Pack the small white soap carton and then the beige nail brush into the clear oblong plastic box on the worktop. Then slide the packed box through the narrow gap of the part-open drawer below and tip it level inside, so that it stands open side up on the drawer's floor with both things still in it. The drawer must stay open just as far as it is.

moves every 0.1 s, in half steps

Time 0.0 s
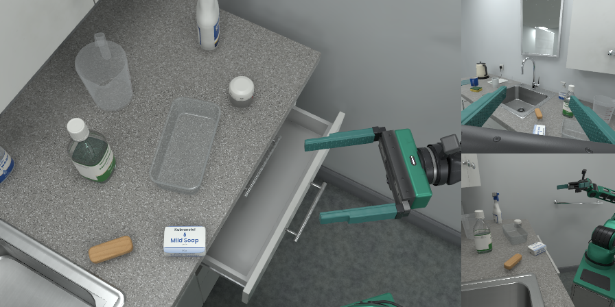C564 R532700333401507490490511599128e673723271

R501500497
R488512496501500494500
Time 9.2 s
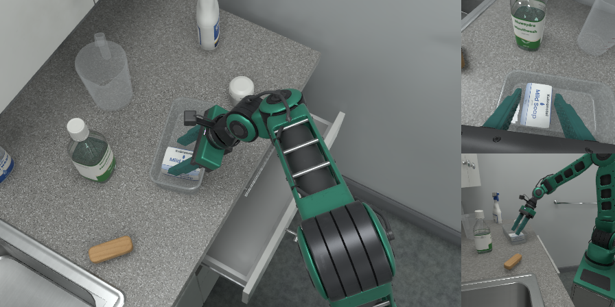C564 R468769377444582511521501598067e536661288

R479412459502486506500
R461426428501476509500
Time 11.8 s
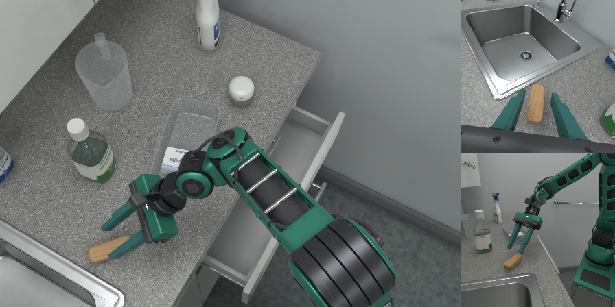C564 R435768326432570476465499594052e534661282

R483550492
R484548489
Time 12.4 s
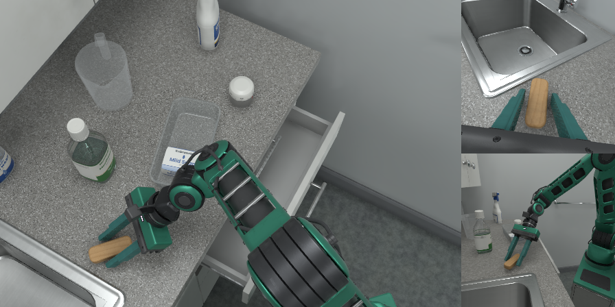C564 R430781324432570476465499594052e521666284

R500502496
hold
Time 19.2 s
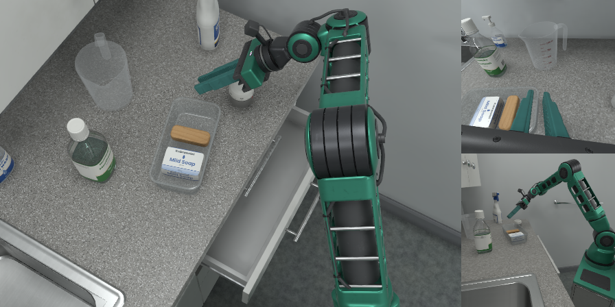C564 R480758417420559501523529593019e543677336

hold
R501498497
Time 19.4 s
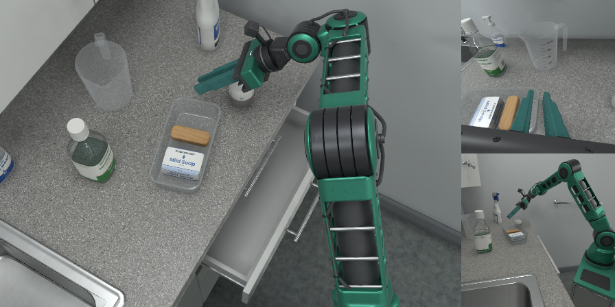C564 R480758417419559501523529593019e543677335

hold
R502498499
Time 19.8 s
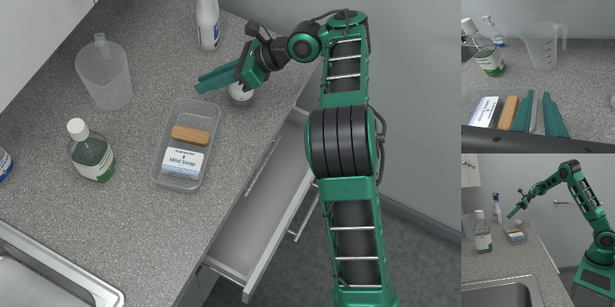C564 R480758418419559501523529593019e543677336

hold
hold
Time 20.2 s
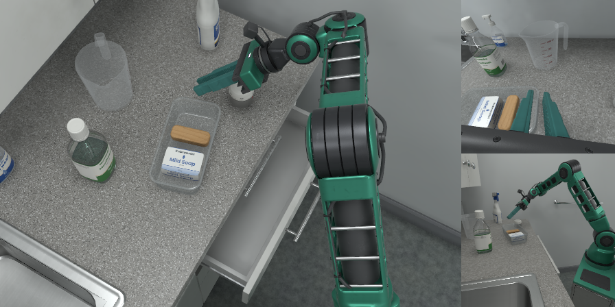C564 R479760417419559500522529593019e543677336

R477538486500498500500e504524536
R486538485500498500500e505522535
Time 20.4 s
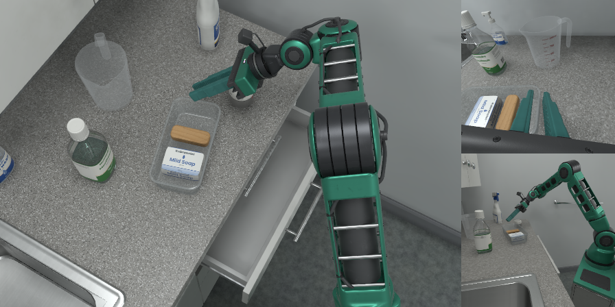C564 R476765416419559500521529593019e544677336

R493538485e508522535
R496534486e510520531
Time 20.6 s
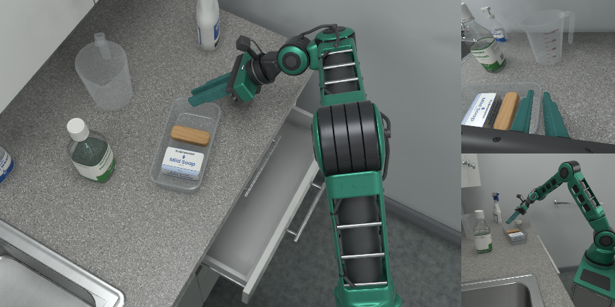C564 R475769414419559499521530593019e545677337

R499528487e508520531
R501522490e503522531
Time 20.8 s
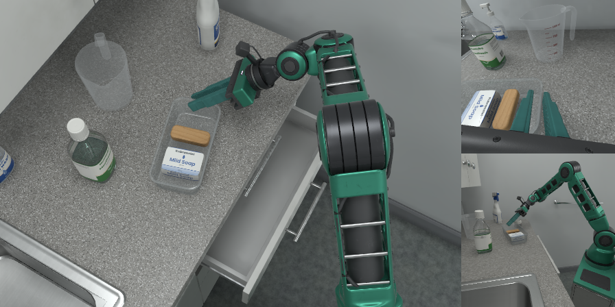C564 R475771414419559499521530593019e547677338

R500514493
hold
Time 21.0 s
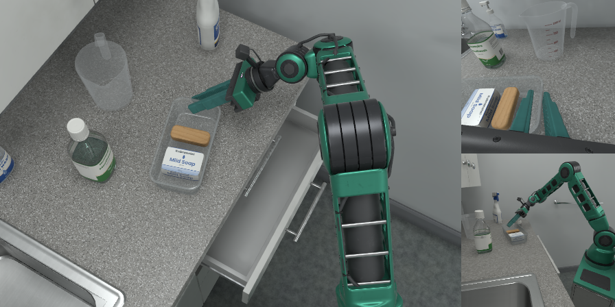C564 R475773413419559499521529593019e547677338

hold
R501496497500500500491
hold
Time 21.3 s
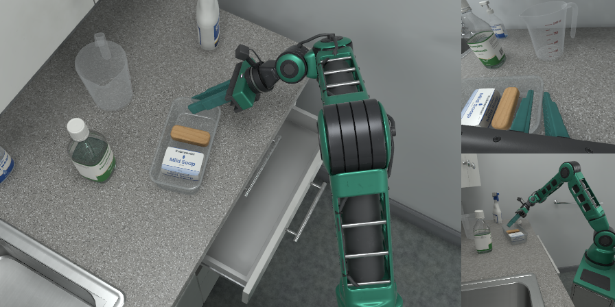C564 R475773413419559499521530593019e547677338

hold
hold
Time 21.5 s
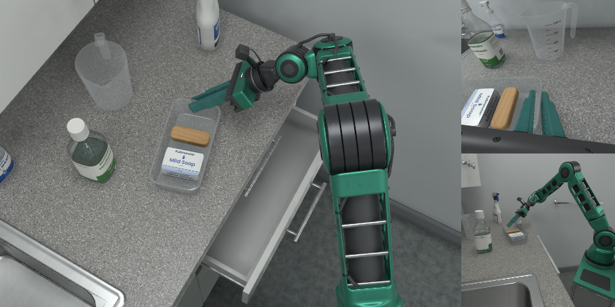C564 R475773413419559499521530593010e547677338

R501498497500500500495
hold
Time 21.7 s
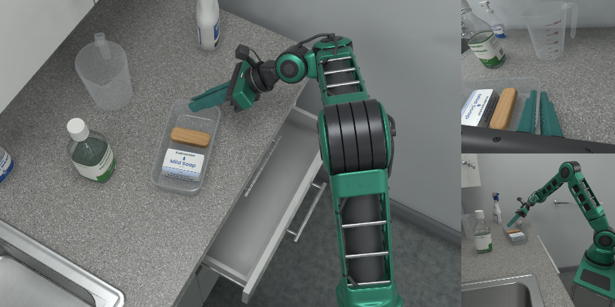C564 R475773413419559499521530593008e547677338

R502498499500500500497
hold
R501498497500500500497
R501498497500500500497
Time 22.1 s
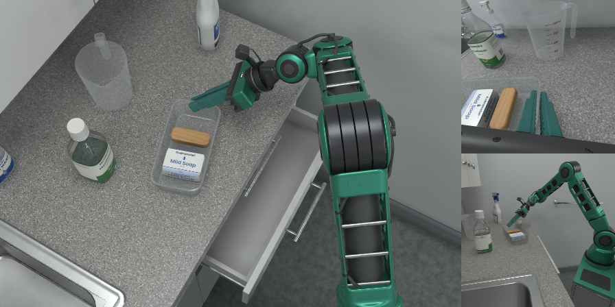C564 R475773413419559500521529593008e547677338

R501498497500500500497
hold
hold
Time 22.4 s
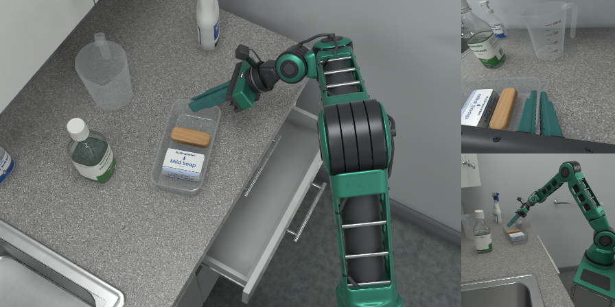C564 R475773413419559500521529593008e547677338

R505472497e517510520
R515444498e540496508
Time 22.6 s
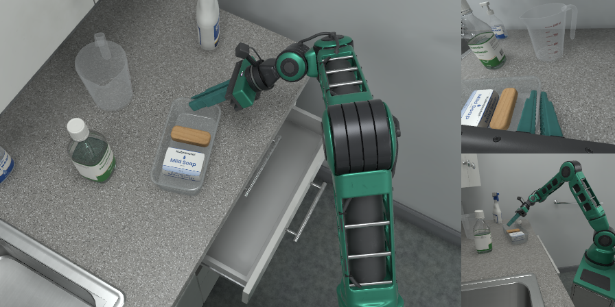C564 R476770413419559500521529593008e549676337

R538424497500502500500e550490497
R559428496497506499500e551490494
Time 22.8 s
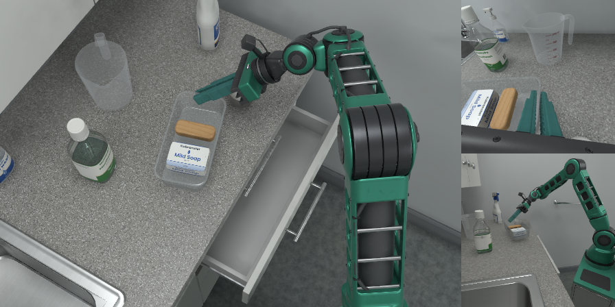C564 R480763413420560501522528593008e555673334

R579438495496508498500e553492495
R589460495497508495500
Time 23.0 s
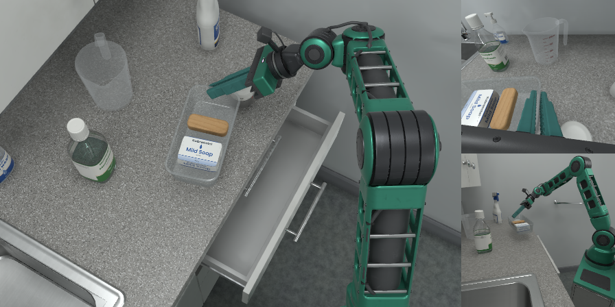C564 R489757413421561503526529592008e561670329

R598476497497508495500e541500505
R599486496496510493500e542502507
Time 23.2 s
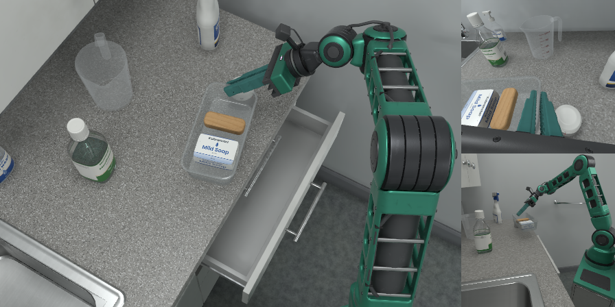C564 R500755413422563505529528591008e565668326

R604494496496512493500
R603496494495514492500
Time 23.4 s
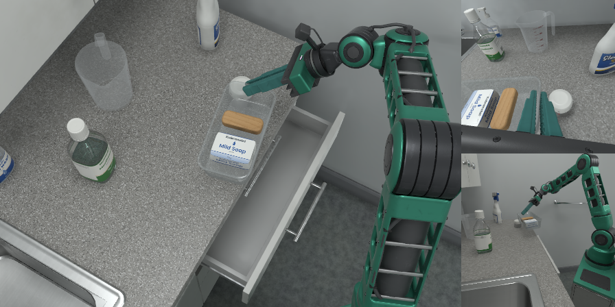C564 R510755413424565508534528590008e569666323

R601506495494514490500
R601514495494516490500
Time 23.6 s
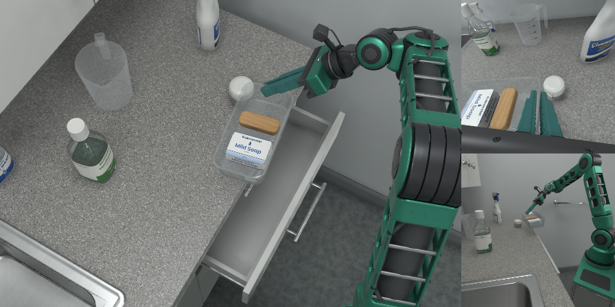C564 R521756413428568511540528587008e572665321

R602526497494514490500
R597532496493512493500
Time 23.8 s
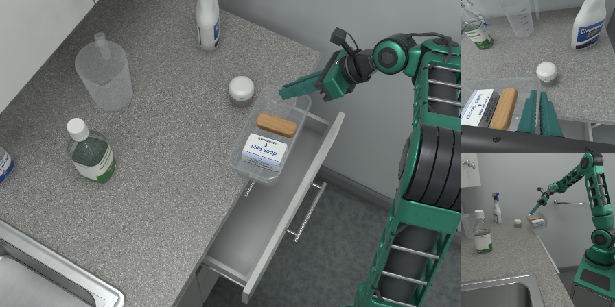C564 R529758413430570513544528585008e574665319

R593538500494510494500
R590546500494508494500
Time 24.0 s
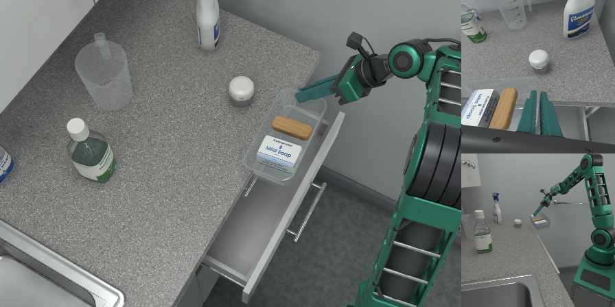C564 R541764413433573515549528583008e576665320

R582558498494506494500
R573566499495504496500
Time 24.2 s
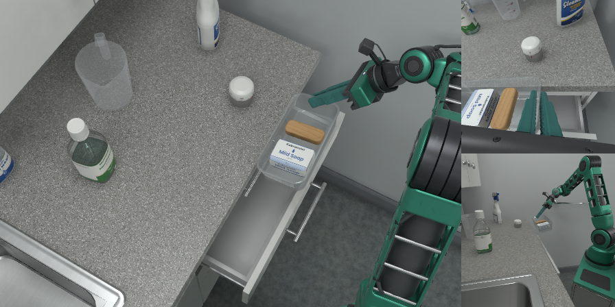C564 R550770413435574515551528582008e578667323

R557572500496504498500
R535572499
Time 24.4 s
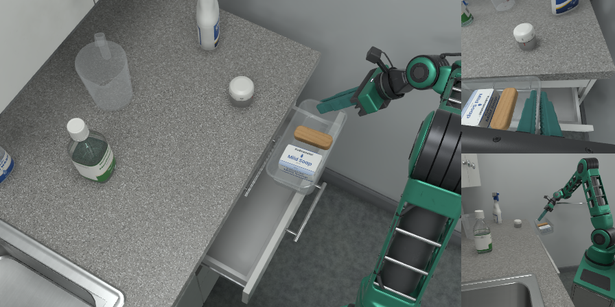C564 R555778414436575516552528581008e580669327

R521562496497502499500
R510542496e498532553
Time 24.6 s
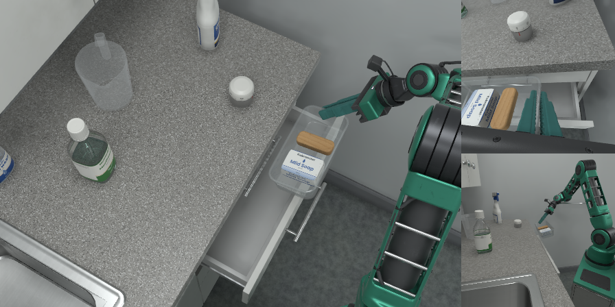C564 R556785414436575516552528581008e581671331

R504520495
hold
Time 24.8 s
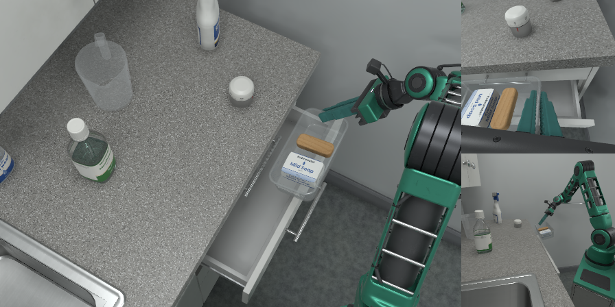C564 R557787414436575516552528581008e581672332

R501496497
hold
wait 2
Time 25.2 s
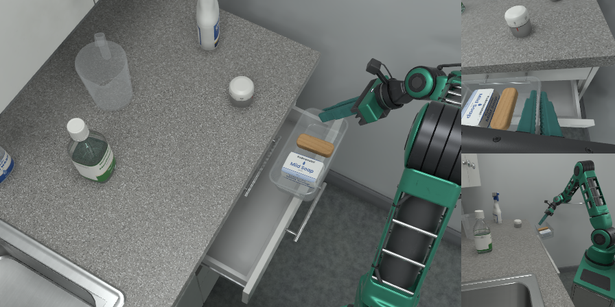C564 R557787414436575516552528581008e580672333

R499512498492502495500
R497532499485502488500
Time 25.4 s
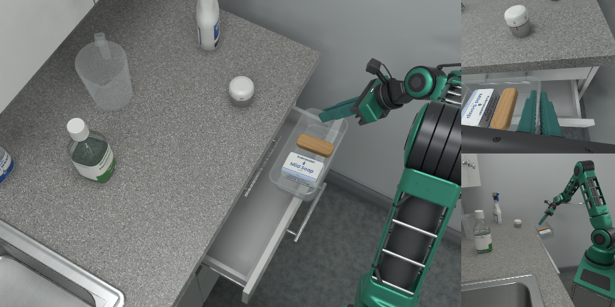C564 R557788414437576515553528580008e580672333

R493554500480502480500
R493562500478502473500
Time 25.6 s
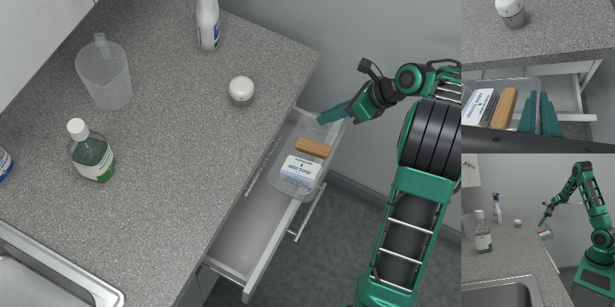C564 R556794414443581510556529578008e577673335

R490562499481502474500
R490556499485502476500
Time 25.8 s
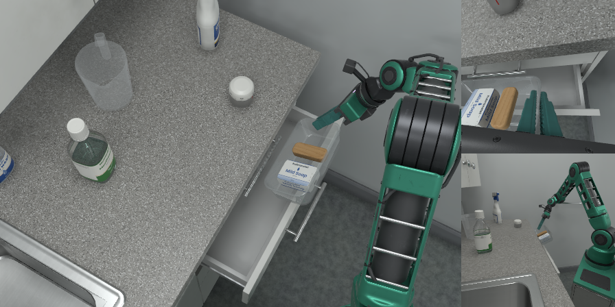C564 R555801414451587505559529576008e572674338

R492548498487500480500
R490544499488500484500
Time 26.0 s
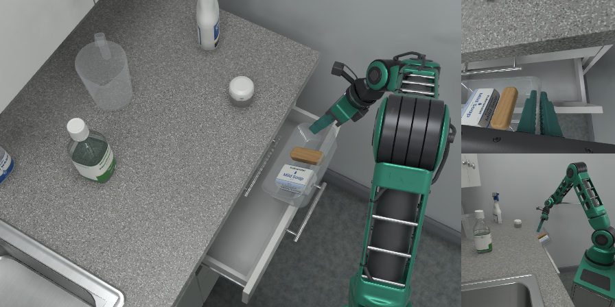C564 R554806414459591501561527575008e568676340

R489542502489500486500
R485540502491500486500
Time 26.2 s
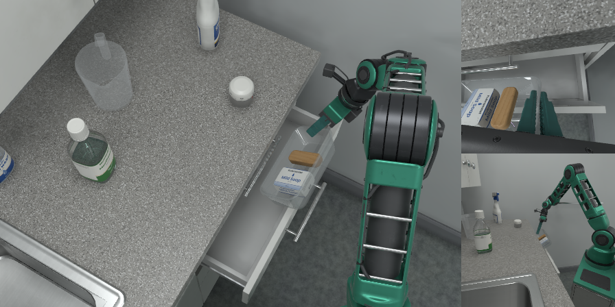C564 R553810415462593499562526574008e565678342

R483540506493500488500
R479540508492500491500
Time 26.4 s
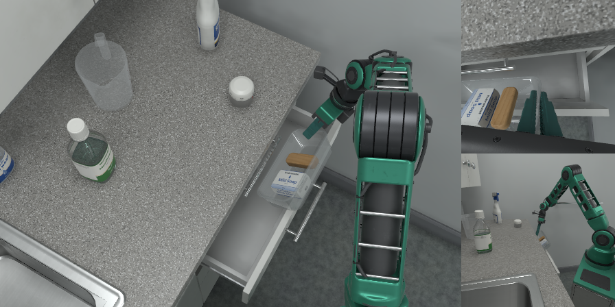C564 R551816416468595496564524573008e562680344

R476542511493500493500
R474538512
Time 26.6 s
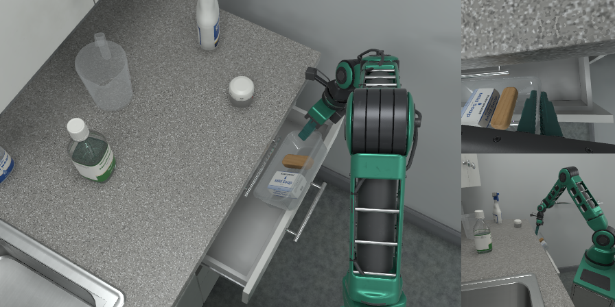C564 R548821417471596494564524573008e559683348

R473532513499500503500e481546548
R474528512501500509500e492544548
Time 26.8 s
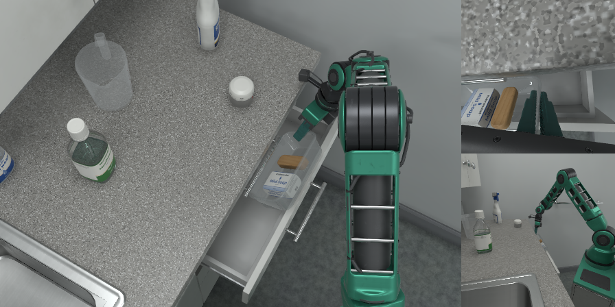C564 R546825419471596495564524573008e557685350

R474526512505500516500e508542547
R479522511508500521500e525540543
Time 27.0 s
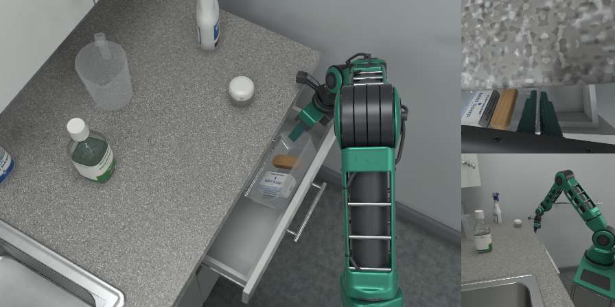C564 R543828420467594497563525573008e557687353

R484522508512500526500
R486518504513500527500
